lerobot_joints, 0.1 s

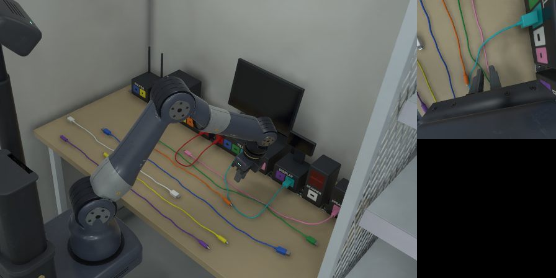R joints 25 42 73 14 72 -120, 526 -161 860, 0 26 -97, 100 -1 0, 15. Torso joints 401. Base. Camera -528 -834 1969, 62 48 -61, 66 -75 8
{"j1.pos": 25.1, "j2.pos": 42.2, "j3.pos": 72.9, "j4.pos": 14.2, "j5.pos": 71.9, "j6.pos": -119.5, "grip.pos": 14, "t1.pos": 400.6, "forward.pos": 0.0, "left.pos": 0.0, "turn_left.pos": 0.0}

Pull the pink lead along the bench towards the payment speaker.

{"j1.pos": 24.8, "j2.pos": 42.4, "j3.pos": 73.9, "j4.pos": 14.6, "j5.pos": 70.2, "j6.pos": -117.7, "grip.pos": 14, "t1.pos": 400.6, "forward.pos": 0.0, "left.pos": 0.0, "turn_left.pos": 0.0}
